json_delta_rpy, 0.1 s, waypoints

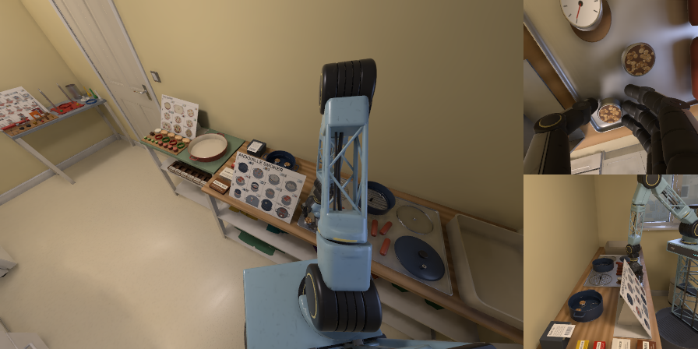R 455 -143 29, -4 6 -100, -87 -49 1, 42, tips 0 -34 176, 30 31 177, 0 31 178, -30 32 178. Base. Camera 18 193 933, 66 -9 -74, -13 -99 0

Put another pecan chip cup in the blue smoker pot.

{"arm": {"position": {"x": 1.0, "y": -0.6, "z": -2.9}, "rotation": {"roll": 0.3, "pitch": -0.1, "yaw": 0.2}, "grip": 0.22, "thumb": {"thumb_x": 0.0, "thumb_y": 5.0, "thumb_z": 0.0}, "index": {"index_x": 0.0, "index_y": -3.1, "index_z": 0.9}, "middle": {"middle_x": 0.0, "middle_y": -5.0, "middle_z": 0.0}, "ring": {"ring_x": 0.0, "ring_y": -4.0, "ring_z": 1.0}}, "base": {"forward": 0.8, "left": 0.0, "turn_left": 0.0}}
